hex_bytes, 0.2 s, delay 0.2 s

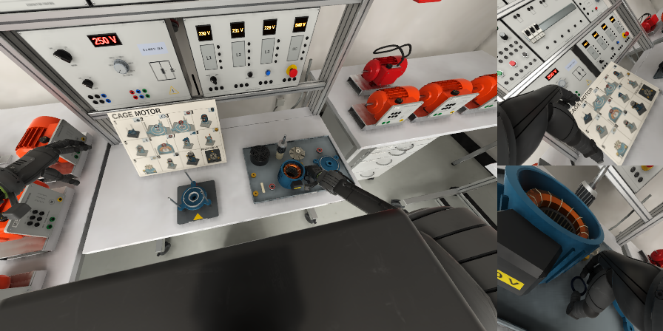R 274 705 340, 0 100 3, -9 -3 100, 16, tips 14 18 90, 14 57 91, 5 37 59, -8 34 52, -18 33 47. L -450 382 225, 10 91 41, -20 42 -88, 81, tips 13 10 103, 18 -89 104, 3 -90 105, -11 -90 102, -24 -88 86. Base. Camera 720, 0 86 50, 100 0 0

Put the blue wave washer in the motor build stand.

8DA7FA5DE7F881074CD25800800800800800800800800800800800800800800800800800800800800800000800800800800800800800800800800800800800800800800800800
